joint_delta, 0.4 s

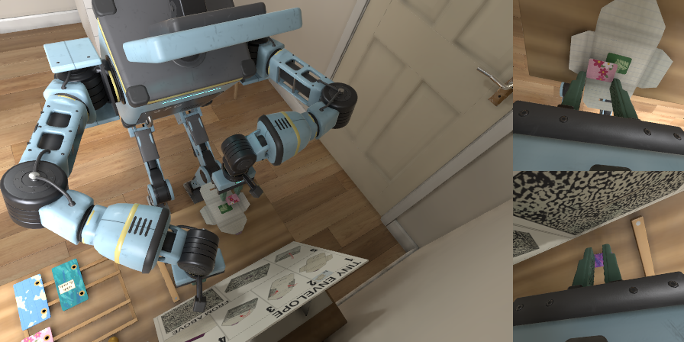R joints 136 29 -107 83 -79 79 -118, 601 -171 34, 1 0 -100, -18 -98 0, 14. L joints 133 17 -98 112 -85 82 -86, 420 15 34, -1 0 -100, 0 -100 0, 37. Torso joints 270. Base. Camera 773 -260 839, -40 40 -83, 50 85 17

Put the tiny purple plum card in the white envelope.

L478454492439482491488498 B500500500
